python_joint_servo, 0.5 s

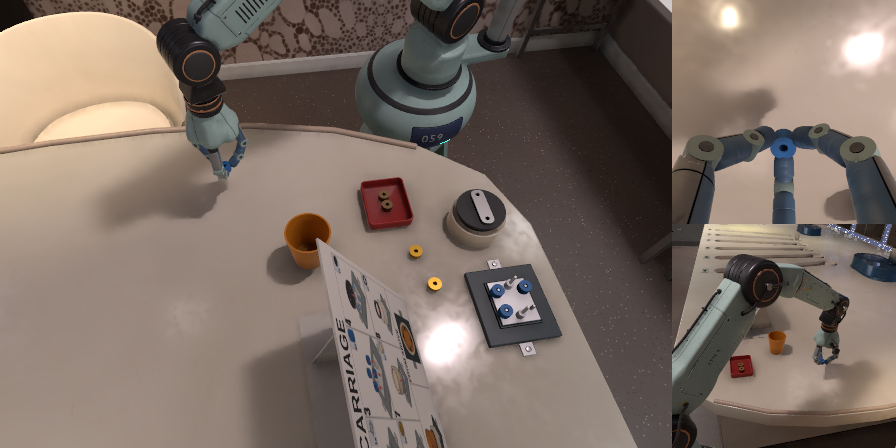R joints 70 36 81 6 60 -122, 193 -544 82, 0 -1 -100, 66 75 -1, 17, tips 0 -17 146, 14 8 146, -14 8 146. Torso joints 302. Base. Camera 778 -492 723, -51 16 -84, 29 96 1
arm.servo_j([1.227, 0.630, 1.420, 0.109, 1.052, -2.123])
arm.gripper.move(0.017)
arm.move_thumb(0.000, -0.017, 0.146)
arm.move_index(0.014, 0.008, 0.146)
arm.move_middle(-0.014, 0.008, 0.146)
torso.move(0.302)
base.move(0.000, 0.000, 0.000)

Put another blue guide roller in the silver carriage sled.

arm.servo_j([1.037, 0.456, 1.635, 0.112, 0.997, -1.931])
arm.gripper.move(0.002)
arm.move_thumb(0.000, -0.010, 0.143)
arm.move_index(0.005, 0.003, 0.141)
arm.move_middle(-0.004, 0.003, 0.141)
